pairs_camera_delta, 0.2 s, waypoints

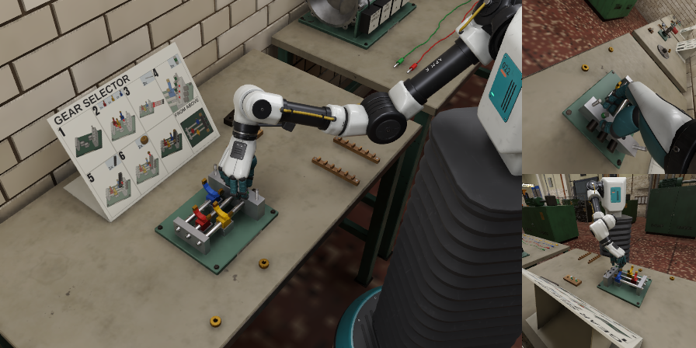R -38 36 1371, 7 65 76, -39 72 -58, 23, tips 15 28 125, 24 66 126, 7 66 126, -10 40 65, -22 40 59. Base. Camera 1954, 1 -69 -72

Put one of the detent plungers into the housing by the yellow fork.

position x=+0 y=-12 z=-5 rotation rx=-1.3 ry=-0.4 rz=+1.8 grip=+1 thumb thumb_x=+0 thumb_y=+0 thumb_z=+0 index index_x=+0 index_y=+0 index_z=+0 middle middle_x=+0 middle_y=+0 middle_z=+0 ring ring_x=+0 ring_y=+0 ring_z=+0 little little_x=+1 little_y=-1 little_z=+1 | base forward=+0 left=+0 turn_left=+0.0
